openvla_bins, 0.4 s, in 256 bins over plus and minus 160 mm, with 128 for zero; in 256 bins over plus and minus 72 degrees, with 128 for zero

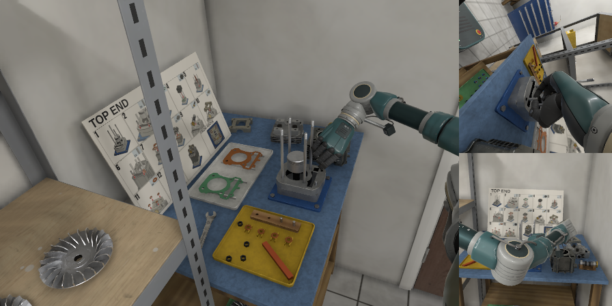R 253 36 910, -44 68 59, -42 42 -80, 0, tips 17 36 106, 19 53 108, 7 44 68, -10 41 60, -21 40 55. Base. Camera 1443, -10 -82 -57

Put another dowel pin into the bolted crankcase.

128 132 131 128 128 128 0 128 128 128 128 128 128 128 128 127 128 128 127 128 129 127 128 128 128
